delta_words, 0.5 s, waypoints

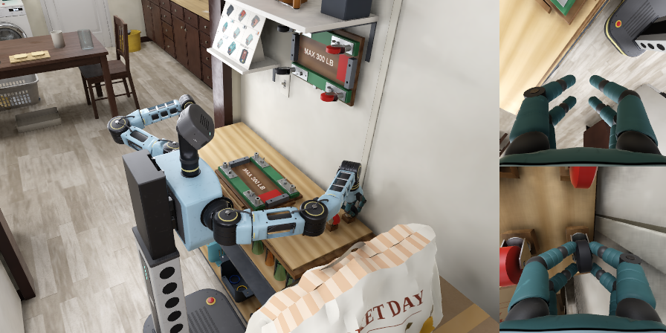R 430 1046 1220, 21 97 12, 84 -24 49, 14, tips 19 -15 130, 19 15 130, -19 16 131, -19 -14 130. L -270 965 1573, 0 100 0, -32 0 -95, 19, tips 18 17 131, 19 -18 131, -19 -18 131, -19 17 131. Base. Camera 1129, 0 57 82, 100 -1 0

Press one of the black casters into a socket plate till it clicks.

R left 1 up 27 away 1 tipaway 0 close 14t500540469i500450447m500448444r500550445 L right 0 close 1t500499500i500500500m500500500r500500500 B500500500
